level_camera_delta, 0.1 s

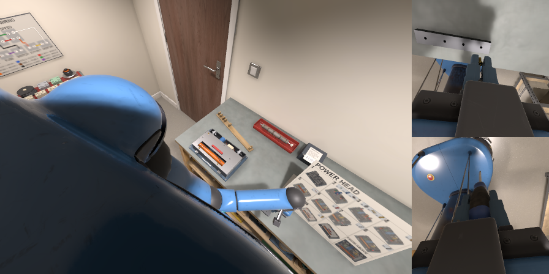R 233 931 -145, 0 100 0, 66 0 -75, 30. L 331 814 122, 1 100 0, 71 -1 -70, 8. Base. Head 44 56. Camera 1728, 0 83 56, 100 0 0

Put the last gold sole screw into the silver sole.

R500500500500500500470 L494477526500500500492 B500500500
